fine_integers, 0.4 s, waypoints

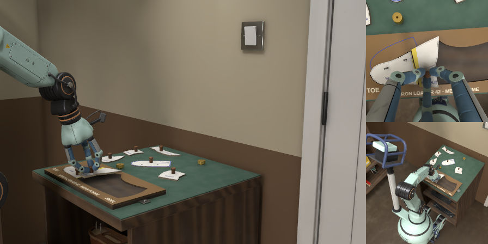R 311 32 51, 34 -3 -94, -55 -82 -17, 11, tips 0 -13 146, 12 7 146, -11 7 146. Base. Camera -320 -1043 414, 67 72 -19, 73 -68 0
31113,3168,5066,-28796,9124,-5247,1053,0,-1278,14626,1221,731,14590,-1094,663,14642,0,0,0

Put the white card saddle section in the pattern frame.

31138,3226,4692,-28756,9109,-5285,0,0,-953,14440,814,527,14388,-686,453,14439,-6,2,-1
